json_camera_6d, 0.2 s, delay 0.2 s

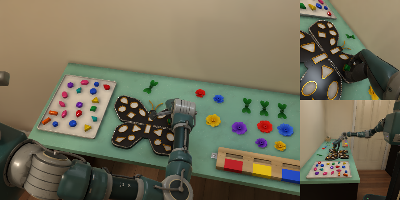R 86 78 1455, 4 62 78, -18 -77 61, 9, tips 15 30 125, 16 64 126, 7 45 62, -10 42 56, -22 42 51. Base. Camera 1967, -4 -65 -76
{"arm": {"position": [0.086, 0.078, 1.455], "rotation": [-0.984, 0.162, -0.081, -0.177, -0.768, 0.615], "gripper": 0.009, "thumb": [0.015, 0.030, 0.125], "index": [0.016, 0.064, 0.126], "middle": [0.007, 0.045, 0.062], "ring": [-0.010, 0.042, 0.056], "little": [-0.022, 0.042, 0.051]}, "base": [0.000, 0.000, 0.000]}

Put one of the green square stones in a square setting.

{"arm": {"position": [0.086, 0.074, 1.451], "rotation": [-0.983, 0.162, -0.082, -0.177, -0.768, 0.616], "gripper": 0.016, "thumb": [0.015, 0.026, 0.124], "index": [0.016, 0.068, 0.125], "middle": [0.007, 0.045, 0.063], "ring": [-0.010, 0.042, 0.057], "little": [-0.021, 0.041, 0.052]}, "base": [0.000, 0.000, 0.000]}
